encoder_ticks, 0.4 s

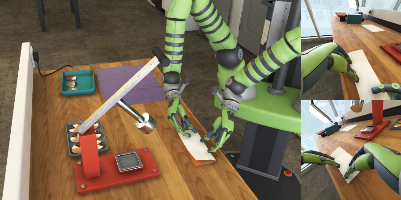R joints 8 22 -26 141 110 49 -111, 486 -248 893, 16 75 -64, 98 -20 1, 11, tips 16 21 147, 15 61 144, 6 33 81. L joints -35 50 17 117 75 -61 3, 531 -166 895, 38 -43 -82, -76 -65 -1, 29, tips 17 -10 147, 15 -72 144, 6 -34 80. Torso joints 430. Camera 1420 60 1634, -76 -40 -52, -47 88 0
2136,2293,1753,3656,3302,2609,784,11,16,21,147,15,61,144,6,33,81,1652,2621,2244,3380,2901,1350,2082,29,17,-10,147,15,-72,144,6,-34,80,430

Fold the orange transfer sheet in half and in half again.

2136,2295,1753,3657,3304,2609,779,13,10,19,146,16,61,144,6,34,81,1670,2601,2238,3380,2894,1371,2058,30,14,-8,146,15,-73,144,6,-34,81,430
